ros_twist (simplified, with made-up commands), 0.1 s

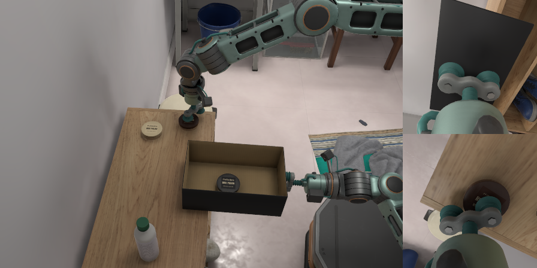R 713 -136 574, -1 0 -100, 57 82 0, 0. L 431 70 590, 99 14 2, 2 0 -100, 0. Camera 513 673 1419, 14 -65 -75, -98 -21 0

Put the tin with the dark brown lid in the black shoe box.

right_twist: {linear: {x: -0.005, y: 0.002, z: -0.019}, angular: {x: 0.00, y: 0.00, z: 0.00}}
right_gripper: {position: 0.000}
left_twist: {linear: {x: 0.000, y: 0.000, z: 0.000}, angular: {x: 0.00, y: 0.00, z: 0.00}}
left_gripper: {position: 0.000}
